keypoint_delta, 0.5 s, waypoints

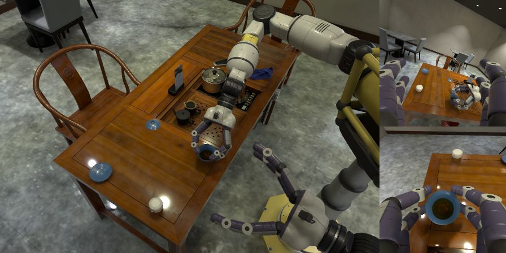R 96 1065 721, -37 62 -70, -89 0 46, 48, tips 29 -40 232, 29 34 231, -29 50 234, -29 -50 234. L 160 701 365, -80 7 60, 54 -35 76, 202, tips 29 117 235, 29 -117 234, -29 -117 234, -29 117 234. Camera 1911, 1 77 64, 100 -2 0

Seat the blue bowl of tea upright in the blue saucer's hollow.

R500487499506500497494500503t500497501i500504501m500487498r500512498 L500500500
